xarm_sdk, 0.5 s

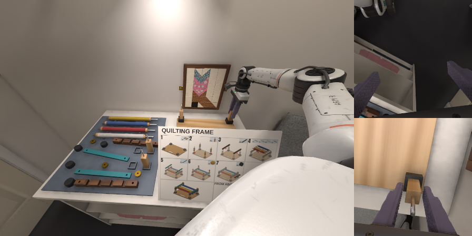R 431 -668 90, 0 0 -100, 80 -60 0, 38. L 320 359 203, 0 0 -100, 0 100 0, 128. Base. Head -34 40. Camera 140 -48 553, 63 -43 -64, -56 -83 0
right.set_servo_cartesian([430.7, -668.1, 89.8, -179.9, 0.1, 53.3])
right.set_gripper_position(251)
left.set_servo_cartesian([319.8, 358.9, 203.5, -180.0, 0.0, -179.9])
left.set_gripper_position(850)
base.move(0.0, 0.0, 0.0)
head.move(-34.4, 40.1)

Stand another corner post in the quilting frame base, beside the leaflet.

right.set_servo_cartesian([433.0, -657.7, 171.9, -179.8, -0.1, 50.2])
right.set_gripper_position(291)
head.move(-34.2, 40.0)
